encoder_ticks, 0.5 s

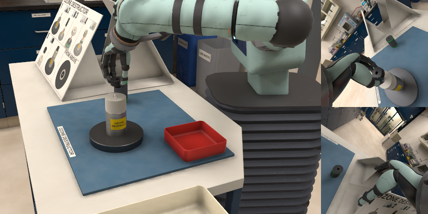R joints 132 41 -87 104 -122 96 -117, 469 31 1113, 0 0 -100, 100 0 0, 81, tips 13 -10 103, 18 89 104, 3 90 105. L joints 89 98 -76 99 -71 68 121, 502 355 1030, 0 0 -100, -59 80 0, 27, tips 14 -20 104, 18 -61 105, 3 -58 105. Torso joints 206. Base. Camera 456 1151 1341, -7 -90 -43, -100 6 3
3555,2519,1056,3235,660,3143,721,81,13,-10,103,18,89,104,3,90,105,3061,3166,1186,3170,1241,2821,3428,27,14,-20,104,18,-61,105,3,-58,105,206,0,0,2048

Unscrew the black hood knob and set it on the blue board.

3554,2518,1056,3233,660,3142,720,81,13,-10,103,18,89,104,3,90,105,3015,3209,1185,3392,1210,2674,3577,12,14,-33,102,17,-52,104,4,-55,104,206,0,0,2048
